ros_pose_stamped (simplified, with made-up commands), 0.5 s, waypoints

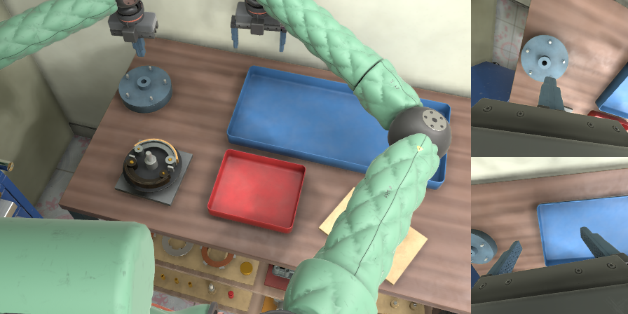R 908 -118 181, 0 0 -100, 0 -100 0, 110. L 856 190 175, 0 0 -100, 0 -100 0, 0. Camera -19 -217 1149, 51 10 -85, 14 -99 -3
right_pose: {position: {x: 0.9084, y: -0.1183, z: 0.1814}, orientation: {x: 1.000, y: 0.000, z: 0.000, w: 0.001}}
right_gripper: {position: 0.1100}
left_pose: {position: {x: 0.8556, y: 0.1899, z: 0.1749}, orientation: {x: -1.000, y: 0.000, z: -0.001, w: 0.001}}
left_gripper: {position: 0.0000}

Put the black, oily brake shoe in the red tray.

right_pose: {position: {x: 0.9087, y: -0.1183, z: 0.1808}, orientation: {x: 1.000, y: 0.000, z: 0.000, w: 0.001}}
left_pose: {position: {x: 0.8541, y: 0.2021, z: 0.1027}, orientation: {x: -1.000, y: 0.000, z: 0.000, w: 0.001}}
left_gripper: {position: 0.0585}
